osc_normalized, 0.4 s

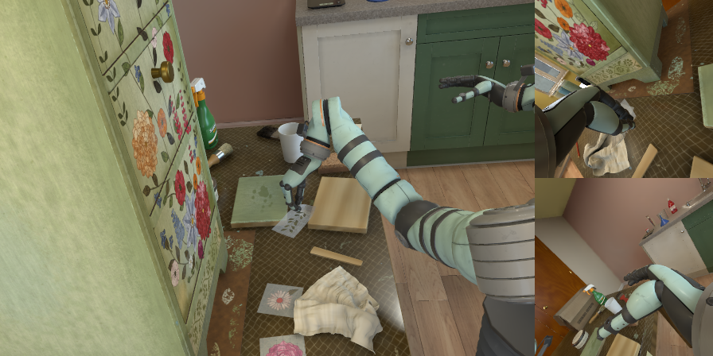R 512 -179 1033, 59 80 -8, 81 -59 -2, 81, tips 13 -10 103, 18 89 104, 3 90 105. L 576 220 885, -1 5 -100, 17 -98 -5, 0, tips 13 -33 105, 16 -42 105, 4 -39 106. Camera -107 667 1517, 72 -41 -56, -56 -82 -12

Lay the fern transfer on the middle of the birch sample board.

[0.000, 0.000, 0.000, 0.000, 0.000, 0.000, -1.00, 0.000, 0.000, 0.000, 0.000, 0.000, 0.000, 0.000, 0.000, 0.000, 0.028, -0.073, 0.017, -0.006, 0.005, -0.160, 1.00, 0.000, 0.000, 0.000, 0.000, 0.000, 0.000, 0.000, 0.000, 0.000]
